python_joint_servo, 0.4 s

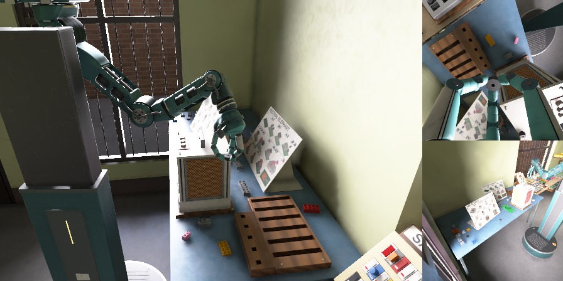R joints 100 39 84 -24 -90 -148, -62 -518 1101, 0 0 -100, 77 64 0, 21, tips 0 -18 151, 17 10 151, -16 9 151. Torso joints 828. Base. Camera -883 -461 1565, 90 0 -44, 0 -100 -1
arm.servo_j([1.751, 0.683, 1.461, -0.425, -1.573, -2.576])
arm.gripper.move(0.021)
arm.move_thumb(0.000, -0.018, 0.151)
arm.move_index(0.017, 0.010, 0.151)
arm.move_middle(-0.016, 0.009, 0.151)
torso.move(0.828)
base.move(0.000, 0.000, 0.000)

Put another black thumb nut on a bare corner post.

arm.servo_j([1.756, 0.687, 1.452, -0.421, -1.567, -2.577])
arm.gripper.move(0.006)
arm.move_thumb(0.000, -0.007, 0.146)
arm.move_index(0.002, 0.002, 0.143)
arm.move_middle(-0.002, 0.002, 0.144)
base.move(0.119, -0.007, -0.115)
